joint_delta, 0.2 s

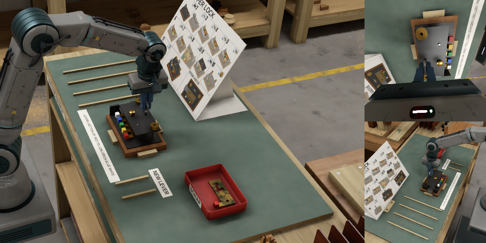R joints 18 14 23 104 2 62 -84, 513 42 998, 0 13 -99, -100 4 0, 7. Torso joints 438. Base. Camera -87 -1337 2104, 37 70 -61, 90 -43 6

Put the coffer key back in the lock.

R500500500500500500500521 B500500500
